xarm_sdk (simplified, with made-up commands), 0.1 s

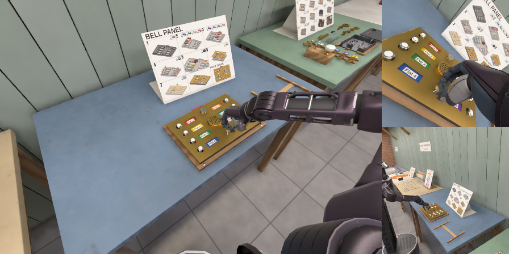R 473 -318 63, 0 0 -100, 98 21 0, 19, tips 13 24 104, 20 56 105, 6 55 105, -9 36 47, -18 35 43. Base. Camera 123 -31 565, 61 -23 -76, -36 -93 0
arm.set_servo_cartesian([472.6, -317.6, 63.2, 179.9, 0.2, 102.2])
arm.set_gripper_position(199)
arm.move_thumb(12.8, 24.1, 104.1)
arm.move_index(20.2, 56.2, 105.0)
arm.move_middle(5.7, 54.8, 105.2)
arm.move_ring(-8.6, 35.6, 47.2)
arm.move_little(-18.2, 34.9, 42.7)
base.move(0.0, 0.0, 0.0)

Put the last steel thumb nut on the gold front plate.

arm.set_servo_cartesian([472.3, -318.3, 54.8, 178.8, 0.3, 102.2])
arm.set_gripper_position(46)
arm.move_thumb(13.9, 36.8, 100.3)
arm.move_index(19.3, 50.1, 103.3)
arm.move_middle(5.3, 47.2, 102.3)
arm.move_ring(-8.7, 35.9, 47.2)
arm.move_little(-17.9, 34.9, 42.6)
